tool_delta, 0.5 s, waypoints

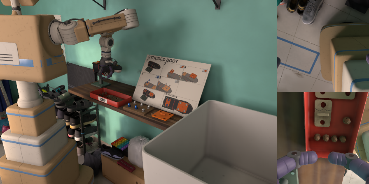R -203 401 1302, -7 100 6, -64 0 -77, 14, tips 0 -16 130, 0 15 131. L -741 543 1419, 0 100 0, 97 0 -26, 126, tips 0 75 146, 0 -74 147. Base. Camera 1269, 0 35 94, 100 0 0

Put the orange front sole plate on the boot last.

R660508527509496499500t500500500i500500500 L500500500 B500500500
